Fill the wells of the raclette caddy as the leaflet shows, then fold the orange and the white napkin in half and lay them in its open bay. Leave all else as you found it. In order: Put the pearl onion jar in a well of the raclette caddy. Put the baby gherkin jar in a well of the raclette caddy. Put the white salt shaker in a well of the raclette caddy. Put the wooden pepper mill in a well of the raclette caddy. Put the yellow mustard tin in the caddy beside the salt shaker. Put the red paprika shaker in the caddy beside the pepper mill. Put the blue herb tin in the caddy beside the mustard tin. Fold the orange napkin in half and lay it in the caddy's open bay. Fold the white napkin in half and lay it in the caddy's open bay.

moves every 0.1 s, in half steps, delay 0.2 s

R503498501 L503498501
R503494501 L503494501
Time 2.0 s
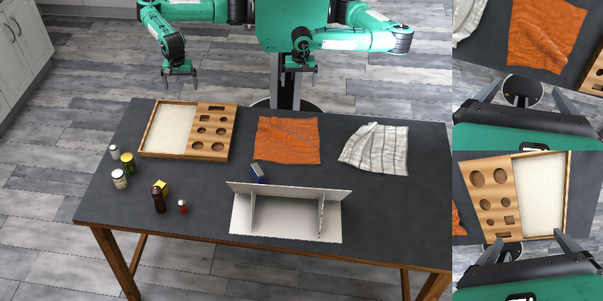C547 R434789609501600500400501507110e398748695 L552790607500600500400500508110e645747615

R503484501e500486496 L503486503e497488499
R502470504e501470497 L502472504e499474498
R502456504e501456497 L502458504e499462498
R502448504e502452495 L502450504e497456499
R503438501e502450495 L503440501e498450501
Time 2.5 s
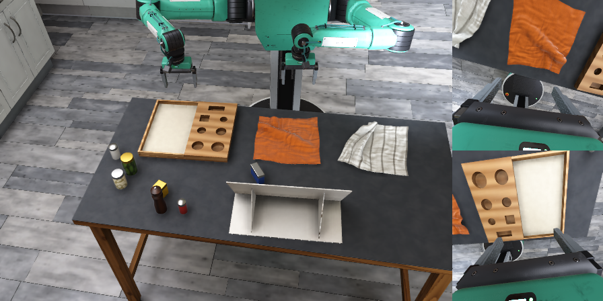C547 R434782610501600500400501507110e398743695 L552784607500600500400500509110e645742615

R503444501e502452495 L503446501e498452501
R503452501e502456495 L503452501e497458499
R503456501e500458496 L501456502e497460499
R503456501e500456496 L501456502e497460499
R502456504e501454497 L503458503e499458498
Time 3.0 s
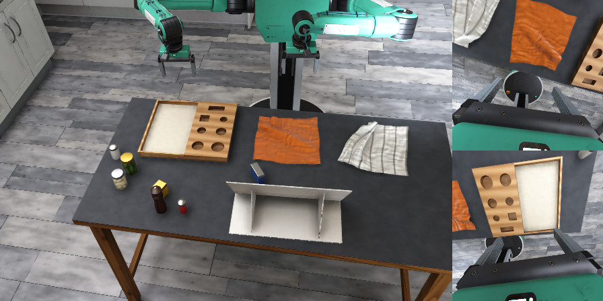C547 R434770609501600500400501507110e399731694 L552772606500600500400500508110e645729615

R502454504e501454497 L503456503e500458500
R503456503e500458496 L503456503e499460498
R503454501e502456495 L501456502e497460499
R503456501e502456495 L503458501e497460499
R503458501e500458496 L503458501e499462498
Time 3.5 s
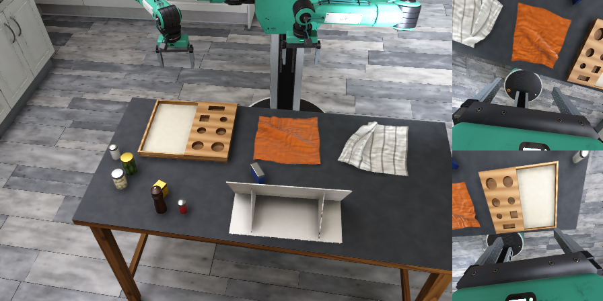C547 R434759609501600500400501507110e399720694 L552761607500600500400500508110e645718615

R503464503e501458497 L503464503e499464498
R502476504e501468497 L502476504e499474498
Le499490498
L503498501
hold
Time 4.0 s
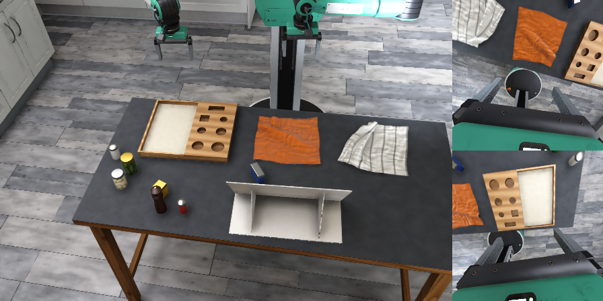C547 R434752610501600500400501507110e398711695 L552754607500600500400500509110e645710615

hold
hold
B500499500
B501495503
B502487507
B503478512
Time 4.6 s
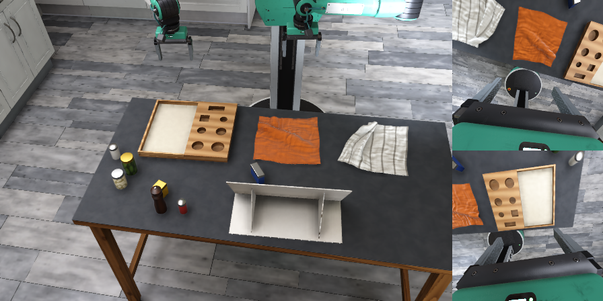C547 R434752610501600500400501507110e398711694 L552754607500600500400500508110e644710615

B504469516
B505461519
B506454523
B508448527
B509442530
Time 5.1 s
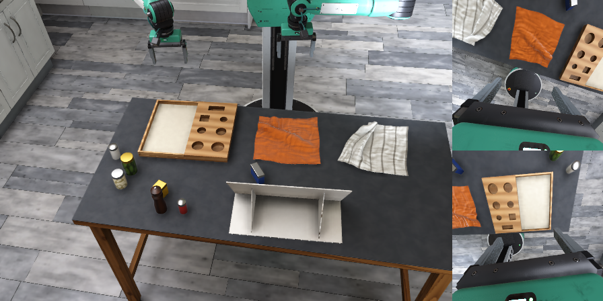C547 R425752601500600500400500501110e383711684 L542754605500600500400500502110e634710619

B509437532
B510434534
B511432535
B511430536
B510429536
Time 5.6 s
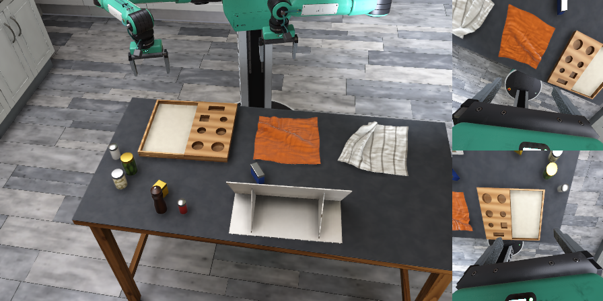C547 R409752585501600500400501491110e357711660 L526754602500600500400500492110e614710626

B510430536
B510432535
B510435533
R505496502 B510439531
B509444529
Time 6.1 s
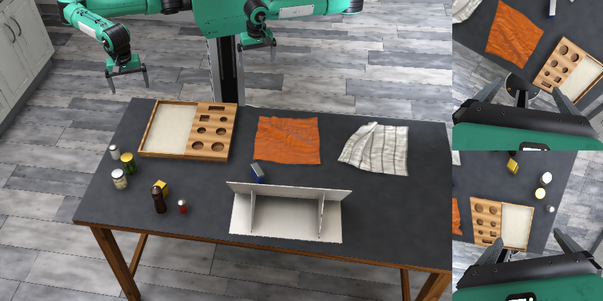C547 R393752564501600500402501478110e332711632 L506754595500600500402500479110e591710630

B507450526
B506457522
B505464519
B504472515
B502480510
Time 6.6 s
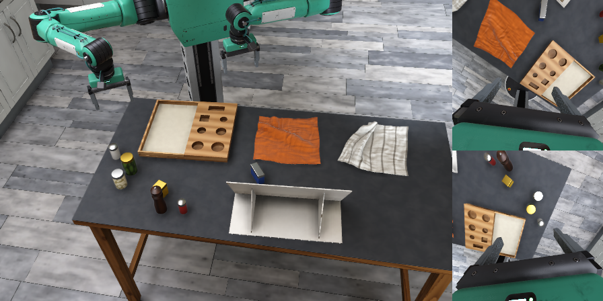C547 R382752545501600500405501468110e317711610 L492754588500600500405500469110e575710632

B502489505
hold
hold
hold
hold
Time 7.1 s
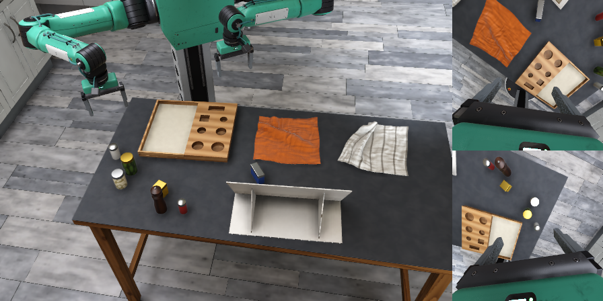C547 R381752541501600500406501466110e314711605 L489754586500600500405500467110e571710632

hold
hold
hold
hold
R498504496500500500461 L513498501
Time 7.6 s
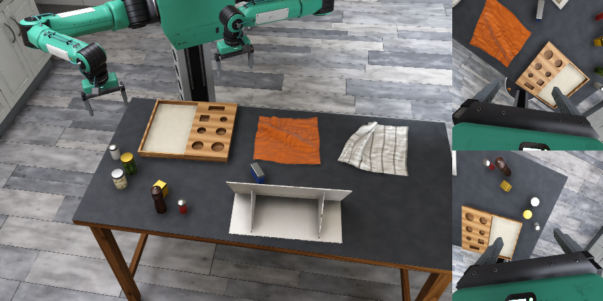C547 R381752541501600500406501466110e313711605 L489754586500600500405500467110e571710631

R492514486500502500500 L524498496
R484534474500504500500 L547500488
R480552465500504500500 L568500481
R478572464498506501500 L588498477
R481586467498506501500 L596498474
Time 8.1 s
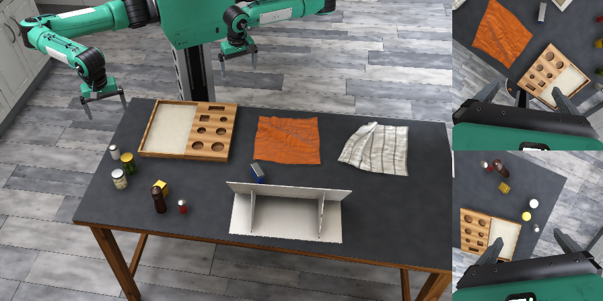C547 R378757537501600501405501468109e314713603 L496754584500600500405500467110e576712635

R484594474498506501500e509516485 L598498475
R487596480498508501500 L597498473
R490596487498510501500 L590498476e526504530
R492598491500510500500 L579500481
R495598493500508500500 L557498486
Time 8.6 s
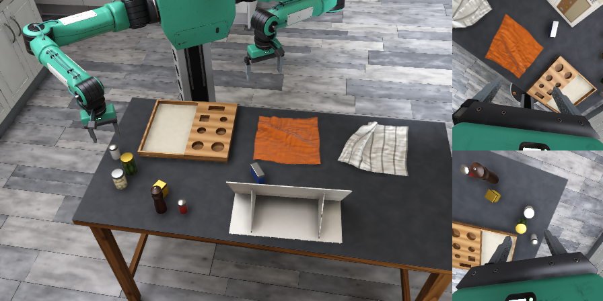C547 R374781529500600500403500474071e315718601 L521754577499600500405499467110e585715645

R497598497498508501500e514520481 L536498493
R498592501498508501500e515518480 L516498497
R498578501498506501500e517516479 L507498501
R501556502498504501500e514516483
R501532502e509510490
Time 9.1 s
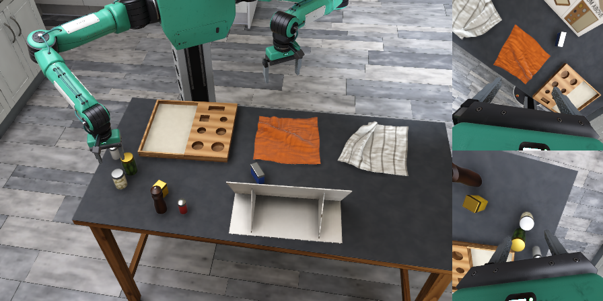C547 R373807527500600500402500482071e318724597 L531754573500600500405500467110e588715647

R502512504499502498500e508500492
Re505498496
hold
hold
R501498502
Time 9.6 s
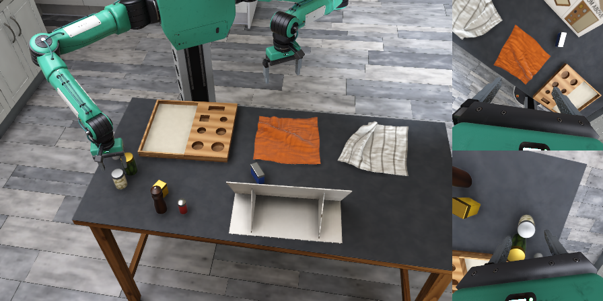C547 R373813527500600500401500483071e319725596 L531754573500600500406500467110e588715648

hold
hold
hold
R502496504
R502494506 L502498506
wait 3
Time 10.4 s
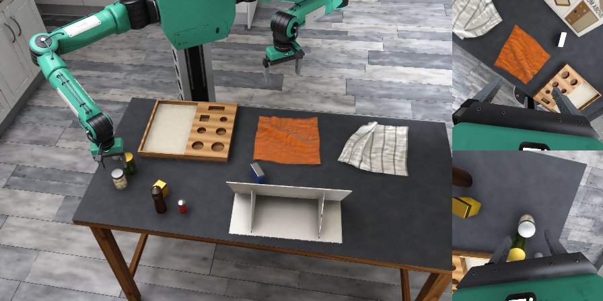C547 R373813527500600500401500483071e318725596 L532754574500600500405500467110e588715648

R501510502
R503524501
R503540503
R505548502
R503546503
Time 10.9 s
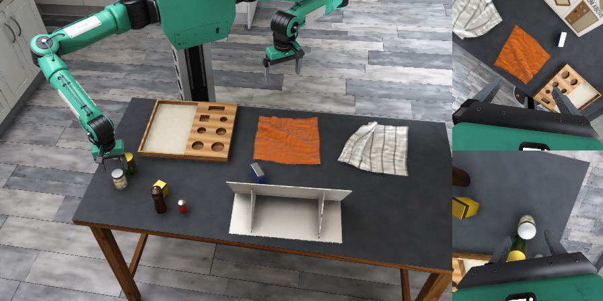C547 R373818527500600500401500483071e320726595 L532754574500600500405500467110e588715648

R503532501
R502516504
L500498504
hold
R501496502500500500468
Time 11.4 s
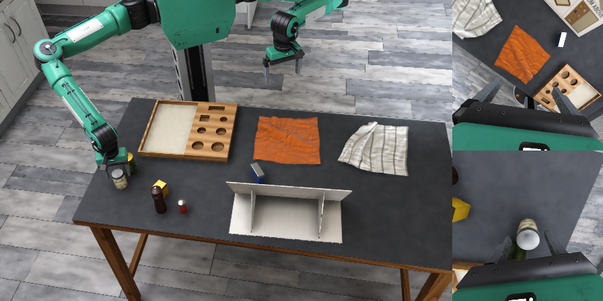C547 R374826527500600500401500483071e321729593 L531754574500600500406500467110e588715648

hold
hold
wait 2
R501496502498500501492
hold
R501496502500500500500
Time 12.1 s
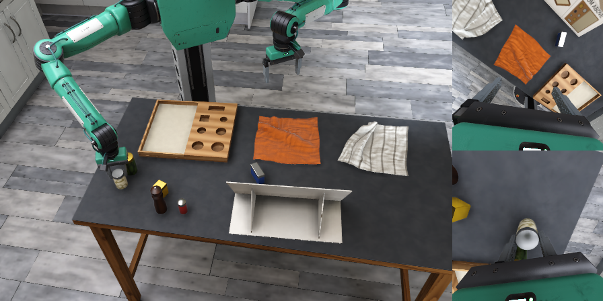C547 R374826527500600500401500483045e321729593 L531754574500600500405500467110e588715648

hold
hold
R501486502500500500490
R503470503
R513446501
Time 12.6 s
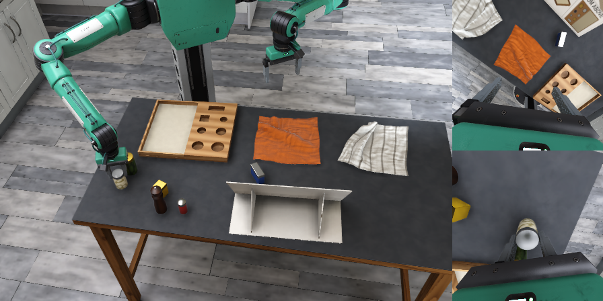C547 R374826527500600500401500483045e321729593 L531754574500600500405500467110e588715648

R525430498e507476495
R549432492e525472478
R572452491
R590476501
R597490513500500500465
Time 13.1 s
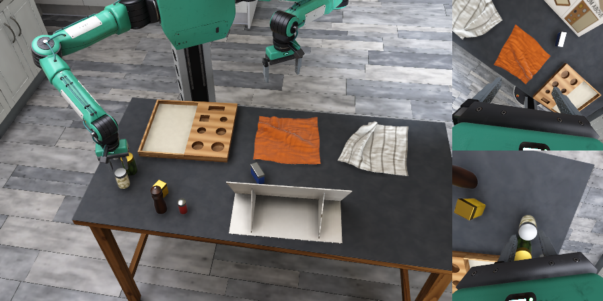C547 R381812526500600500401500483040e324724591 L531754574500600500406500467110e588715648

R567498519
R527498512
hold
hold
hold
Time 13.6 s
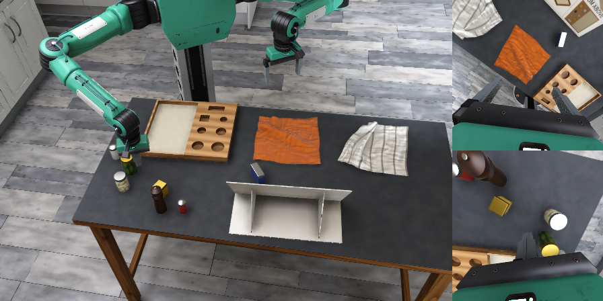C547 R397810528500600500401500484000e330723586 L532754574500600500405500467110e588715648

R501498502500500500540
R491496499500500500540
R478496499500500500540
R454498494500500500537
R434500489
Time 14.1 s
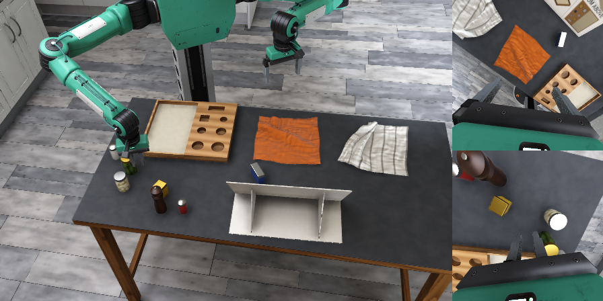C547 R395810527500600500401500483045e329723587 L532754574500600500406500467110e588715648

R423504488
R427508488e479504518
R449512492
R474512496
R492508501
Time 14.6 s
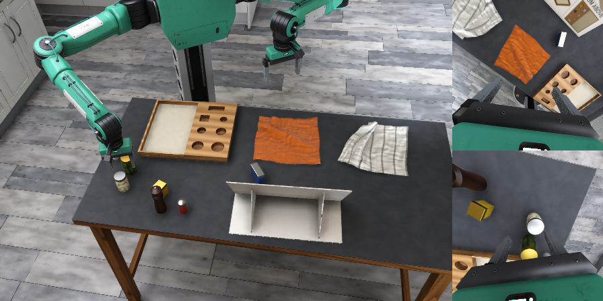C547 R378812524500600500401500483071e322725592 L531753574500600500405500467110e588715648

hold
hold
R499510503
R499526503
R498544501
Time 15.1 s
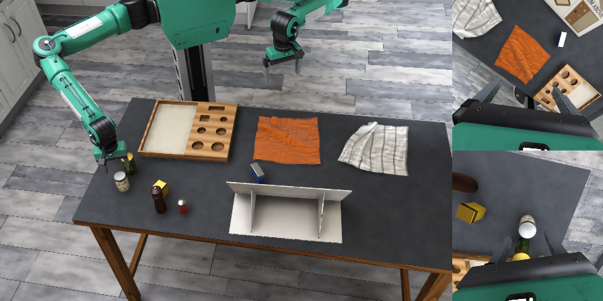C547 R376815523500600500401500483071e322726592 L531754574500600500405500467110e588715648

R498552501
R496546502
R499534503
R501516502
R501504502
